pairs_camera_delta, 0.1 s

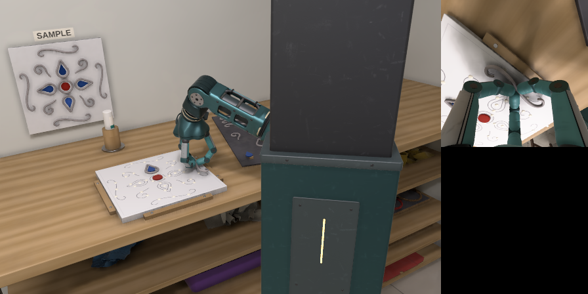R -75 52 1148, 5 91 41, 62 29 -73, 4, tips 0 -9 135, 12 7 137, -7 4 136. Base. Camera 538, -4 -91 -41

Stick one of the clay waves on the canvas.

position x=+0 y=+4 z=+2 rotation rx=+0.0 ry=-0.5 rz=-0.2 grip=-4 thumb thumb_x=+0 thumb_y=+2 thumb_z=-1 index index_x=-6 index_y=-4 index_z=-4 middle middle_x=+4 middle_y=-2 middle_z=-3 | base forward=+0 left=+0 turn_left=+0.0
